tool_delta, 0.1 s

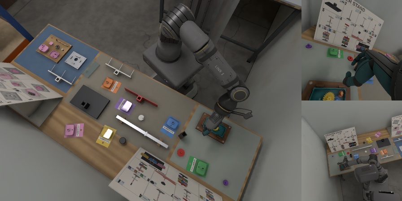R 242 725 106, 16 95 -25, -84 -1 -55, 14, tips 14 20 91, 14 56 91, 5 37 62. Base. Camera 1640, -2 95 32, 100 2 0

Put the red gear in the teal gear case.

R498536499508507478498t500501500i500499500m500500500 B500500500
